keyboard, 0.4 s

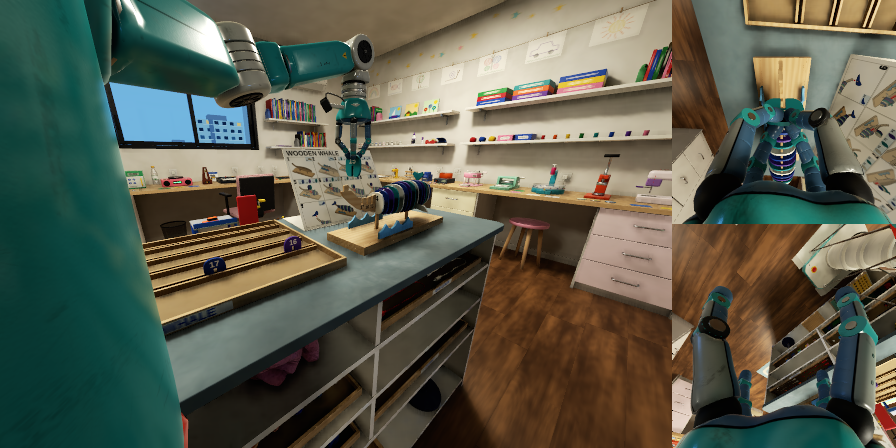R 353 -90 -64, 0 100 0, -62 0 78, 126, tips 0 -73 123, 72 0 123, 0 72 123, -72 0 123. L 44 2 602, 1 100 0, -100 1 6, 6, tips 0 9 122, 10 0 122, 0 -10 122, -10 0 122. Base. Head 52 17. Camera 1089, 0 30 95, 100 0 0

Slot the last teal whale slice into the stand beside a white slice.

R> d1 L> d1 f1 w1 x6 B 70 0 -0.2
